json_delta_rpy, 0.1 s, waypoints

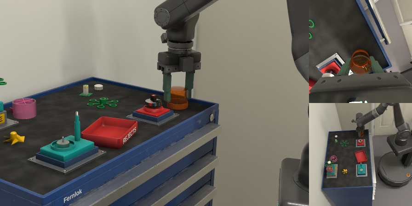R 460 -204 36, 0 1 -100, -72 -69 -1, 56. Base. Camera 210 1123 445, 22 -93 -31, -97 -24 3

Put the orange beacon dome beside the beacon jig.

{"arm": {"position": {"x": -0.2, "y": 0.0, "z": -4.5}, "rotation": {"roll": -0.2, "pitch": 0.1, "yaw": 0.7}, "grip": 0.62}, "base": {"forward": -0.4, "left": 0.3, "turn_left": 0.0}}
